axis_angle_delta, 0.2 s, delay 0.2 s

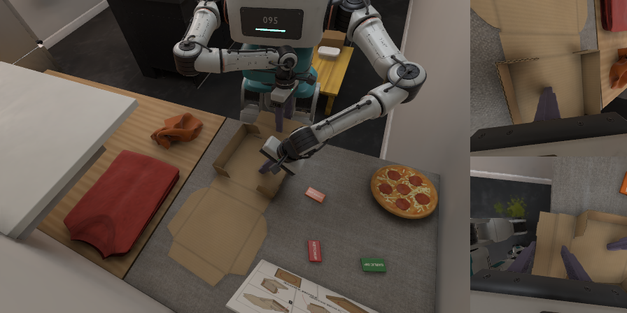R 284 88 42, 13 4 -99, 97 -21 12, 66. L 492 63 15, -10 -47 -88, -19 -86 48, 0. Base. Camera 949 205 770, -52 -28 -81, -32 94 -11

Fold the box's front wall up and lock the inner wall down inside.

right position: 1.4 -0.3 0.7; rotation: 0.14 0.98 0.12 0.8; gripper: 6.4
left position: 0.0 0.0 -1.9; rotation: 0.92 0.23 0.33 0.8; gripper: 0.0
base: 0.0 0.0 0.0
